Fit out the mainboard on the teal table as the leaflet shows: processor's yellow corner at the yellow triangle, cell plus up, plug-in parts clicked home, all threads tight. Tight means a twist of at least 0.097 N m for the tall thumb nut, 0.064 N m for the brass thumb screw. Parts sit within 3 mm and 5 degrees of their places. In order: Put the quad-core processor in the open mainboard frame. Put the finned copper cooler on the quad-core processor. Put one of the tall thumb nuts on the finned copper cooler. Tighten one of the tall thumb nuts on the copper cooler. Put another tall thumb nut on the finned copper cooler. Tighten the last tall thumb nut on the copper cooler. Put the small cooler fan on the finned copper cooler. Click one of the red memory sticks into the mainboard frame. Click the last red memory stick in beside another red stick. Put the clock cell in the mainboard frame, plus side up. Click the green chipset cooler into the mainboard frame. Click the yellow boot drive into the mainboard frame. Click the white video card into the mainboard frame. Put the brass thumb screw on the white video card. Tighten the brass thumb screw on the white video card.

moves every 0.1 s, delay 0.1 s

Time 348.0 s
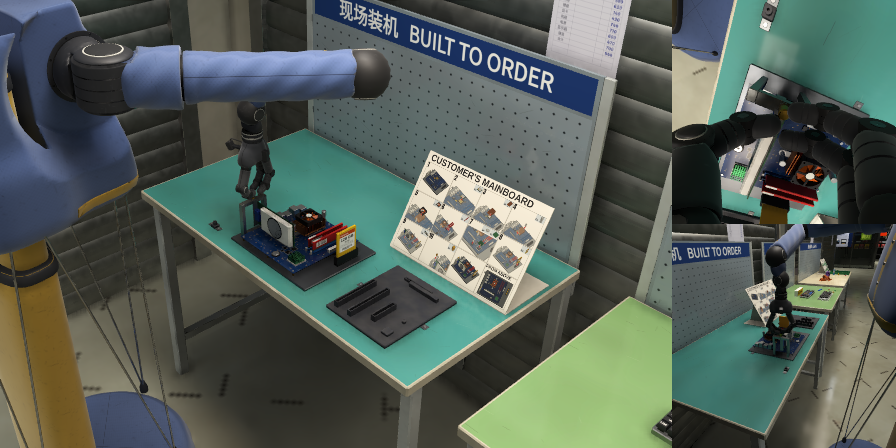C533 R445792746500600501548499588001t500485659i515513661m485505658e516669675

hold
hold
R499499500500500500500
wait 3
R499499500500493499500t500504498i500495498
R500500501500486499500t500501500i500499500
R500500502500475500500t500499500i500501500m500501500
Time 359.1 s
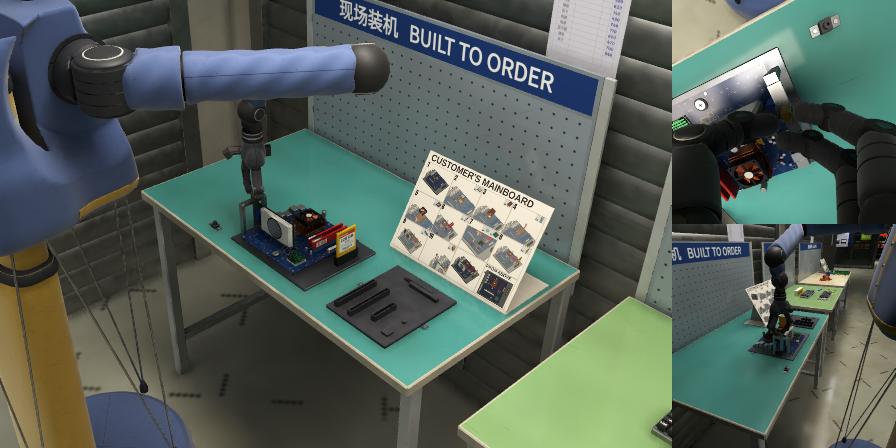C533 R445792747499600500466500594007t500482660i515519662m485505656e516667678

R497499502501451499500t500500499i500498499m500506502
R496499502501451500500e500493504
R496499501500452500500e500494504
R496498501500451499500e499493505
R495499500501452500500e500495502
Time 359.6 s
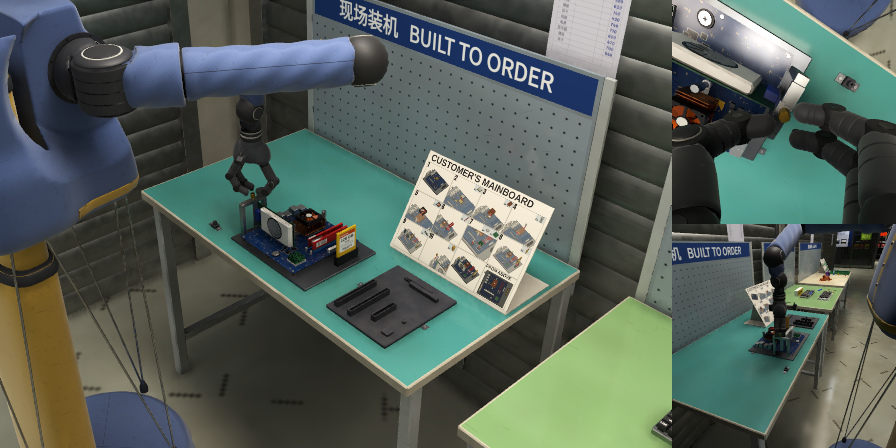C533 R444792749500600499405500531015t500480658i515518661m485517660e515664681

R495499500501451500500e500496501
R496498499501451499500
R496499498500451499500e500495501
R496499498500451500500e500494500
R496499498500452500500e500493500
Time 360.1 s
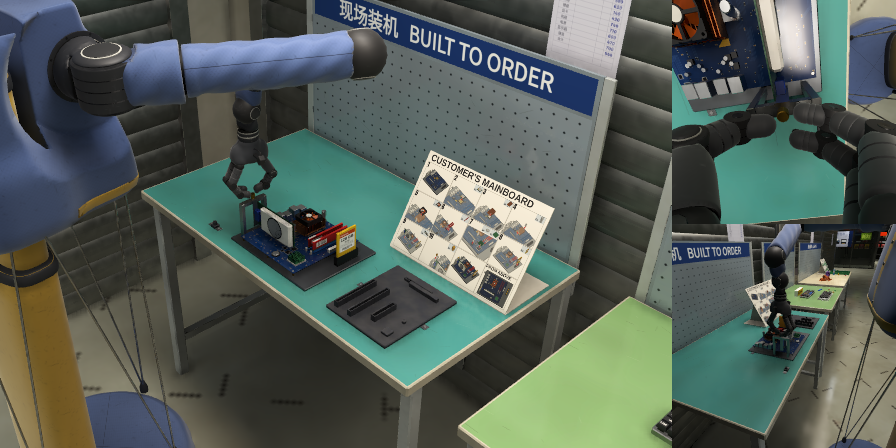C533 R442792748501600500417500444015t500480658i515518661m485517660e514661684

R496499497501452500500e500496498
R497498497501451499500e501496496
R498498497501451499500
R499498497500451500500e500494498
R499499497500451500500
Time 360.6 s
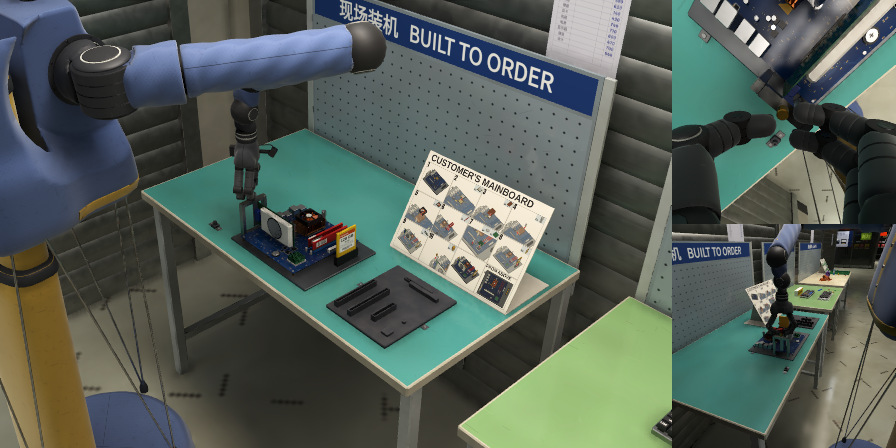C533 R441792747501600501493501400015t500480658i515518661m485517660e514658685

R499499498501451500500
R500499497501453500500e501495494
R501498497501453500500
R501499498500453499500
R501499498500453499500e500496498
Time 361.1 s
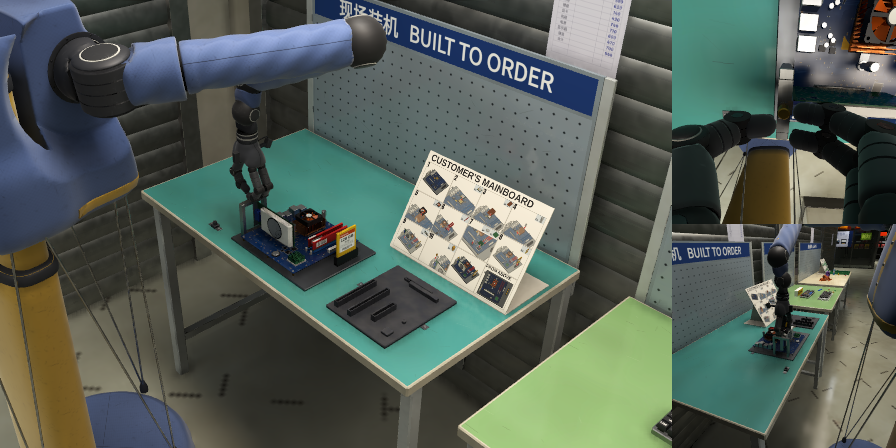C533 R442792746500600501573501432015t500480658i515518661m485517660e514654684

R501499499500456500500
R501499499500463500500e502494494
R500499500501475500500
R499498501501488500500
hold
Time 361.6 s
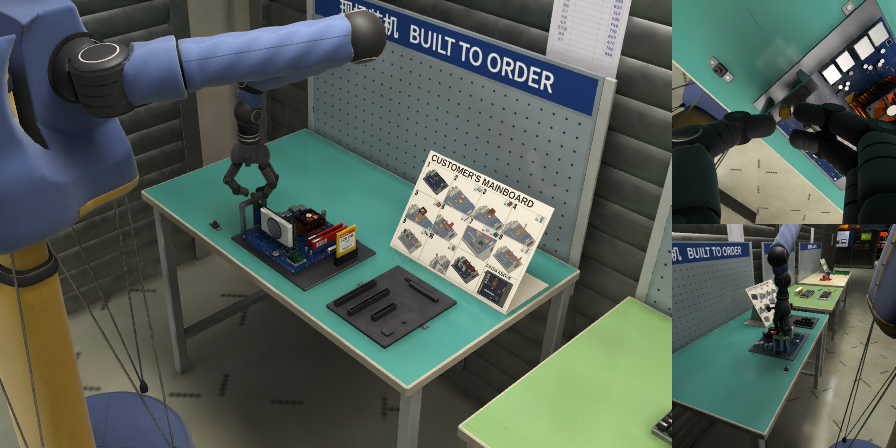C533 R443792745500600501600500497015t500480658i515518661m485517660e513651685

hold
hold
R499499500499501500500t500506500i500494499m500496500
R499500500499501499500
R499500500499501499500m500496500
R498499500t500504500i500495500m500496500
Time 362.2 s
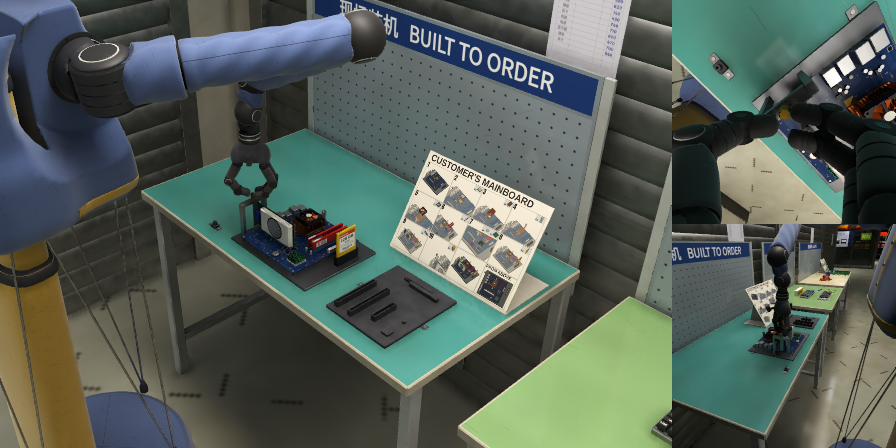C533 R443793745500600500600500499007t500485658i515514660m485514660e513651685

Rt500498500i500500501m500496500
Rt500498500i500500499m500496501
Ri500500499m500496500
Rt500508496i500493496m500496497
Rt500515491i500487493m500491493
